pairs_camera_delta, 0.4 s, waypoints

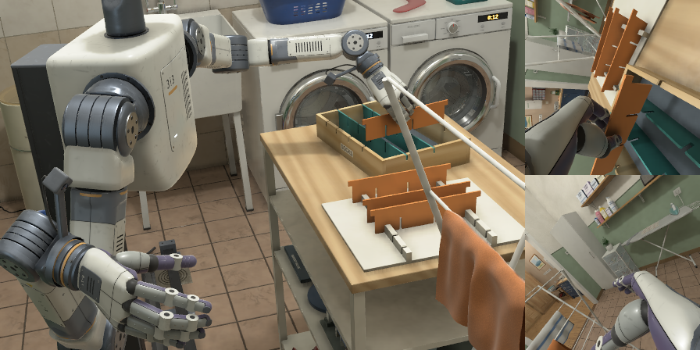R -83 133 885, 96 9 27, 22 38 -90, 96, tips 15 -12 123, 21 106 124, 4 106 125, -13 107 122, -28 104 102. L 355 -146 1889, 56 63 54, -22 -51 83, 0, tips 16 -40 124, 21 -55 125, 4 -52 125, -13 -49 122, -28 -51 109. Base. Camera 851, -8 -89 -44

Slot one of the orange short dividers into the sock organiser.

L: position x=+3 y=+12 z=+6 rotation rx=-0.4 ry=+0.5 rz=+1.9 thumb thumb_x=+1 thumb_y=-12 thumb_z=-4 index index_x=-1 index_y=+7 index_z=-2 middle middle_x=+0 middle_y=+2 middle_z=-1 ring ring_x=+0 ring_y=+2 ring_z=-1 little little_x=+0 little_y=+0 little_z=+0 | base forward=+0 left=+0 turn_left=+0.0
